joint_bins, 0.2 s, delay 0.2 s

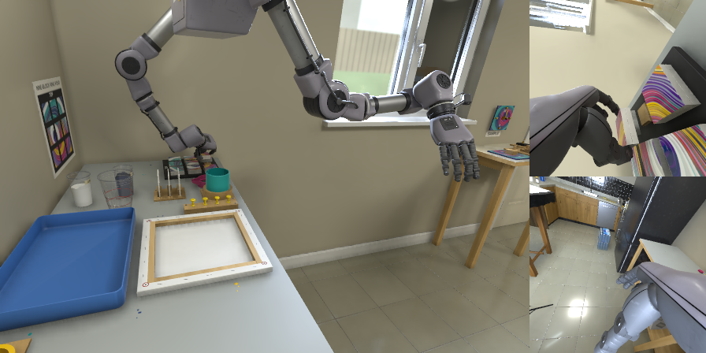R joints 29 2 67 -36 -97 119, 557 -412 251, 28 -10 -95, -47 -88 -5, 96, tips 15 -12 123, 26 105 124, 5 106 125, -16 106 122, -40 102 103. L joints -51 4 83 -96 -51 87, 53 410 70, -16 74 -65, -95 -29 -10, 34, tips 15 -13 124, 23 -79 125, 5 -44 63, -12 -42 56, -28 -39 51. Torso joints 782. Base. Camera -204 -852 474, 39 84 -37, 92 -39 6

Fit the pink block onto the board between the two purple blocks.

128 128 128 128 128 128 255 128 128 128 128 128 128 128 128 128 128 128 128 128 128 128 129 128 126 125 130 130 49 128 128 128 128 128 128 128 128 128 128 128 128 128 128 128 128 128 128 128
